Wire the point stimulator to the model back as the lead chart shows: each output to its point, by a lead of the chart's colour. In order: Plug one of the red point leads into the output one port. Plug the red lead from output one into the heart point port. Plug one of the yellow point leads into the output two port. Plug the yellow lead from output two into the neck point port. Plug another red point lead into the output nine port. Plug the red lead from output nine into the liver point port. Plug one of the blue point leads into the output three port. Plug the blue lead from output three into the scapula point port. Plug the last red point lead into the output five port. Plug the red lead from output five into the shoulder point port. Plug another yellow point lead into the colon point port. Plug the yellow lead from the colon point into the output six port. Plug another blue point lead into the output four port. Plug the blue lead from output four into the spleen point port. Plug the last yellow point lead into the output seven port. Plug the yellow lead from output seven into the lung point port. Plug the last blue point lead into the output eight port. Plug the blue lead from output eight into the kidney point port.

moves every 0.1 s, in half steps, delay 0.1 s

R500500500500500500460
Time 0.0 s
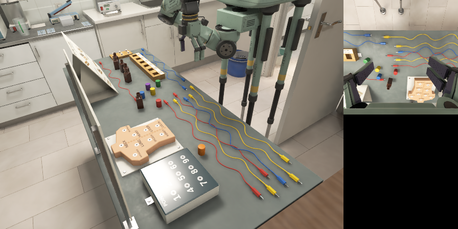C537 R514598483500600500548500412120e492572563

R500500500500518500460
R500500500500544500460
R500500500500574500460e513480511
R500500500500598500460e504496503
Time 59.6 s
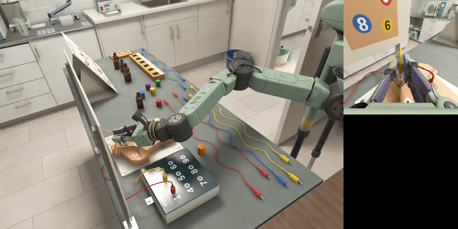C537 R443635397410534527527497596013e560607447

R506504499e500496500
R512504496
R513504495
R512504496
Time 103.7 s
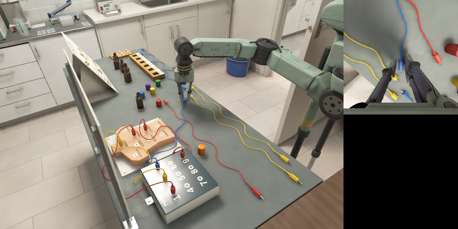C537 R507648474500600500401500513020e595601487

R500508500
hold
hold
R500502500500498500491
hold
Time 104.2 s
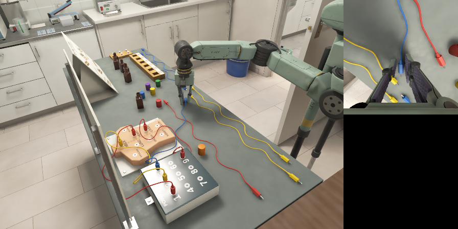C537 R507650474500600500401500513020e595602487

R500502500500500500500
hold
hold
hold
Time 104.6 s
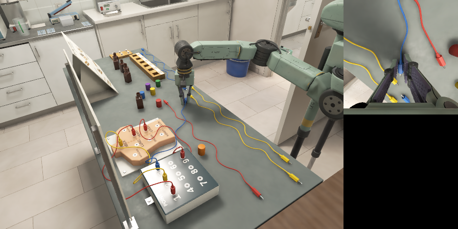C537 R507650474500600500401500513013e595603487

R497486499
R496456497496504500500
R492424493489508501500
R487400489481512503500
R481392481475516504500
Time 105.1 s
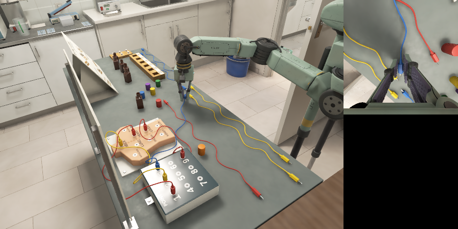C537 R506642474500600497401500516013e594599486

R475392475472518506500
R466406462470520507500
R452428444471520509500
R441456432470520512500
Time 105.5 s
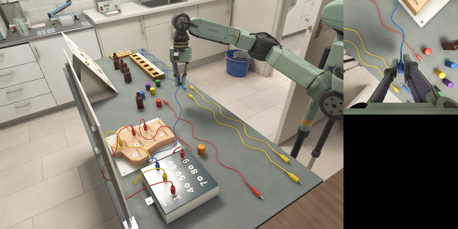C537 R501621469494597478404500528013e590593480

R434476429468522513500
R432490432469522514500
R430494438470522516500
R429494440470522516500
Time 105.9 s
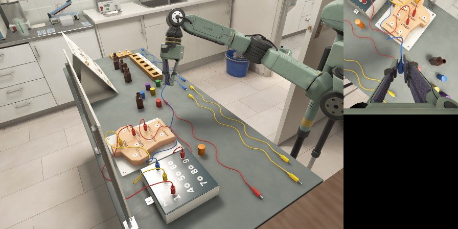C537 R488614455481590459409500542013e583594475

R428494443471522518500
R427494444472522520500
R428496446473522521500
R427496444473522521500
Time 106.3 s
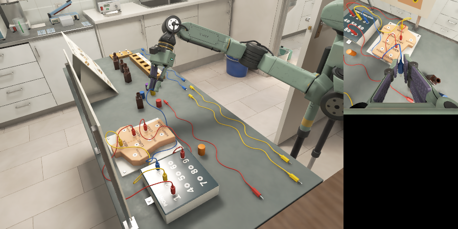C537 R474613443465577447417500555013e579600473

R426496442474522523500
R424500439475522525500
R425504436477522524500
R426518438478522526500
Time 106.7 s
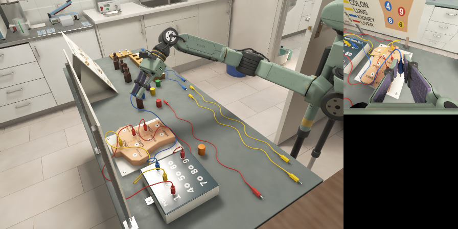C537 R458612431446560441426499567013e576608472

R432540446479522525500
R447566456481520524500
R468584470485516519500
R487578489491510514500
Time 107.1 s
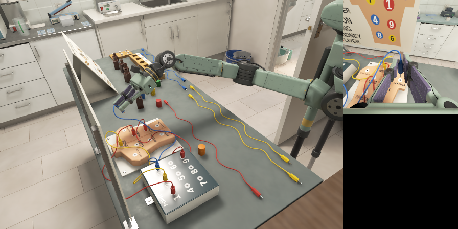C537 R444619419429541443437499577013e573620470

R499562498
R503536501
R502520499
R497510499
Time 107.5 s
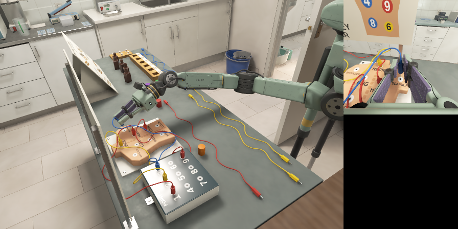C537 R443631418424534444440498580013e576630471

R497506499
R499504498
R500502500
hold
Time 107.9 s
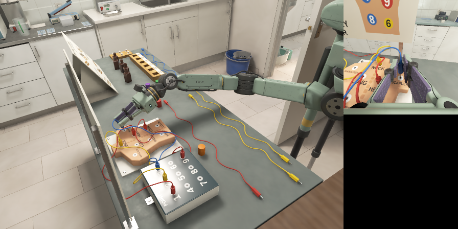C537 R443633418424534444440498580013e575631471

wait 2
R500504500
R498508501
R497514499
R497514499
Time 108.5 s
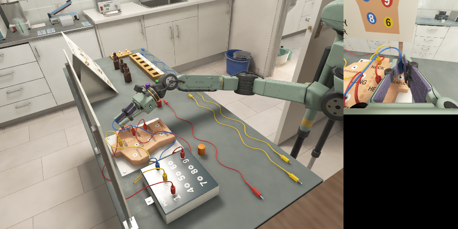C537 R443634418424534444440498580013e575631471

R503510501
R506504503
R508502507
R511504508
